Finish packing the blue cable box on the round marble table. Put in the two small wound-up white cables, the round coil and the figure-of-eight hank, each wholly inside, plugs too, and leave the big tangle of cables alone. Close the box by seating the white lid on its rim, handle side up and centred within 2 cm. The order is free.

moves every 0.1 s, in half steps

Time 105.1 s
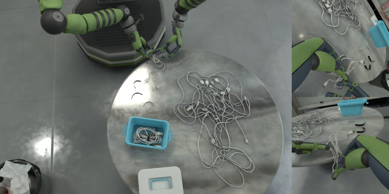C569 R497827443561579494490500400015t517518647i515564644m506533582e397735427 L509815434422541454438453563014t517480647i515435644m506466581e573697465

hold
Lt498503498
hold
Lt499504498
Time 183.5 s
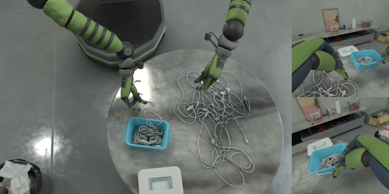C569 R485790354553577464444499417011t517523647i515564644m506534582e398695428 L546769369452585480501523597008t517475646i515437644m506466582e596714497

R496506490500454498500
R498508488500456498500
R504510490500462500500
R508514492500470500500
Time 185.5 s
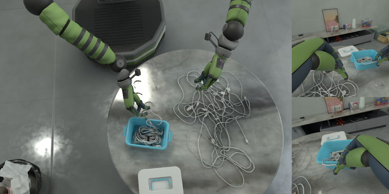C569 R490797351561577480470500405000t517532646i515560644m506534582e394702426 L546769369452585480501523597008t517475646i515437644m506466582e596714497

Rt498505499i500495500m500499499
Ri500495500
Rt499505499i500494500m501499499
Rt499505499i500494500
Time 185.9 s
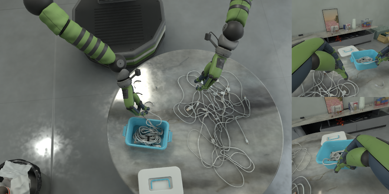C569 R490797351561577480470500405000t517538645i515553644m506534582e394702426 L546769369452585480501523597008t517475646i515437644m506466582e596714497

Rt499505499i500494499
Ri500494499
Ri500494499
hold
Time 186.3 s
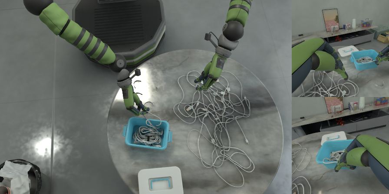C569 R490797351561577480470500405000t516539645i515550645m507534582e394702426 L546769369452585480501523597008t517475646i515437644m506466582e596714497

Ri500493499
Ri500493499
Ri500492499
Rt499505499i502491496m500500499
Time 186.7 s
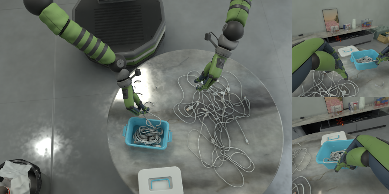C569 R490797351561577480470500405000t516538645i514548646m507534582e394702426 L546769369452585480501523597008t517475646i515437644m506466582e596714497

Rt500519497i504480490m500500496
Rt501531494i506470483
Rt502536491i506467480m500500496
Rm500500496
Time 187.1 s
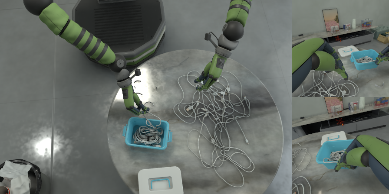C569 R490797351561577480470500405000t517540645i514548645m507534580e394702426 L546769369452585480501523597008t517475646i515437644m506466582e596714497

Rm500500496
Rm500500496
Rm500500496
Rm500500496
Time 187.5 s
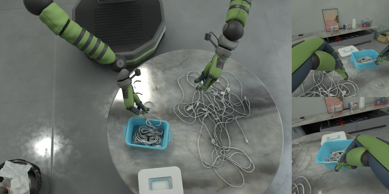C569 R490797351561577480470500405000t517540645i514548645m507534578e394702426 L546769369452585480501523597008t517475646i515437644m506466582e596714497

Rm500500496
Rm500500496
Rm500500496
Rm500500496
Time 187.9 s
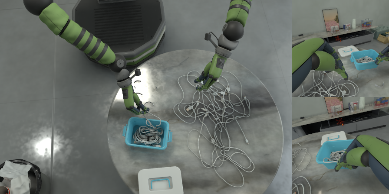C569 R490797351561577480470500405000t517540645i514548645m507534576e394702426 L546769369452585480501523597008t517475646i515437644m506466582e596714497

Rm500500496
Rm500500496
hold
Rm500500496
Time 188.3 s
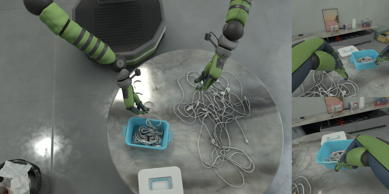C569 R490797351561577480470500405000t517540645i514548645m507534575e394702426 L546769369452585480501523597008t517475646i515437644m506466582e596714497

hold
Rm500500496
hold
Rm500500496
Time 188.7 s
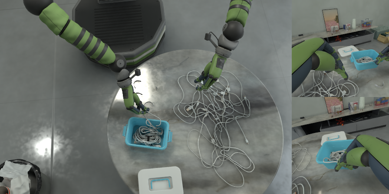C569 R490797351561577480470500405000t517540645i514548645m506534573e394702426 L546769369452585480501523597008t517475646i515437644m506466582e596714497

hold
hold
Rm500500496
hold
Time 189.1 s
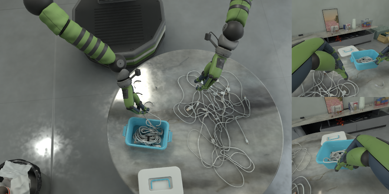C569 R490797351561577480470500405000t517540645i514548645m506534572e394702426 L546769369452585480501523597008t517475646i515437644m506466582e596714497

hold
Rm501500496
hold
hold
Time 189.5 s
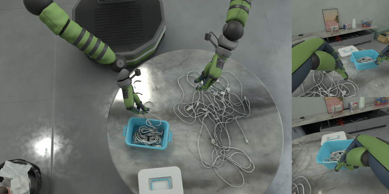C569 R490797351561577480470500405000t517540645i514548645m507534571e394702426 L546769369452585480501523597008t517475646i515437644m506466582e596714497

hold
hold
hold
hold
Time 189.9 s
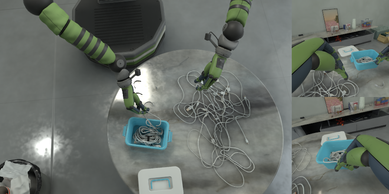C569 R490797351561577480470500405000t517540645i514548645m507534570e394702426 L546769369452585480501523597008t517475646i515437644m506466582e596714497

hold
hold
hold
hold
